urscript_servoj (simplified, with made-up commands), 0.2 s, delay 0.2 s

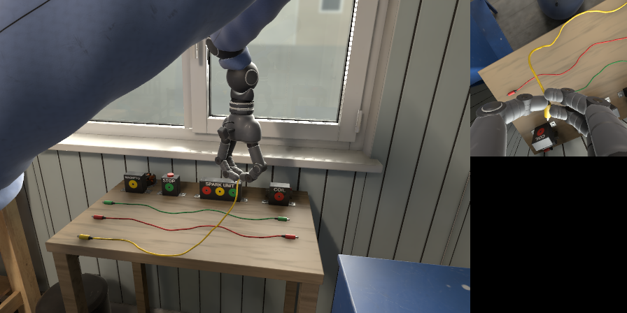R joints 1 126 -12 113 -66 29 73, 519 -682 154, -1 0 -100, 74 67 0, 0, tips 0 -13 159, 15 2 160, -15 12 161. Torso joints 507. Base. Camera -171 -557 467, 93 -15 -34, -15 -99 2
servoj([0.0212, 2.2066, -0.2021, 1.9724, -1.1500, 0.5124, 1.2698])
rq_move(255)
set_thumb([0.000, -0.013, 0.159])
set_index([0.015, 0.002, 0.160])
set_middle([-0.015, 0.012, 0.161])
set_torso([0.507])
set_base([0.000, 0.000, 0.0000])

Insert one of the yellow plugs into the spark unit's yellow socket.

servoj([-0.1718, 2.2373, -0.0617, 1.9372, -1.0631, 0.5066, 1.0723])
set_thumb([0.000, 0.009, 0.144])
set_index([0.015, -0.015, 0.148])
set_middle([-0.015, -0.008, 0.149])
